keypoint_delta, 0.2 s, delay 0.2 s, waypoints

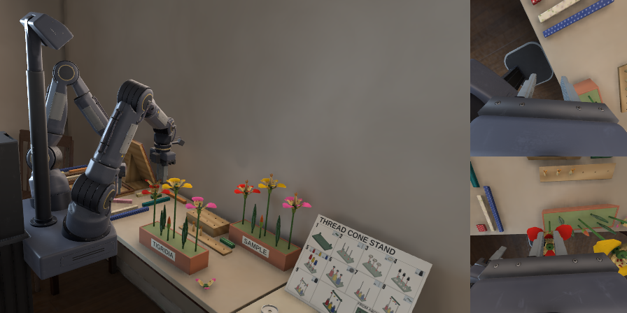R -248 649 1671, 0 100 0, 73 0 -68, 19. L -465 742 1720, -1 100 0, 97 1 24, 50. Base. Camera 925, 2 30 95, 100 -8 0

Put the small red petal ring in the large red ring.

R502502500503500497497500503 B500501500
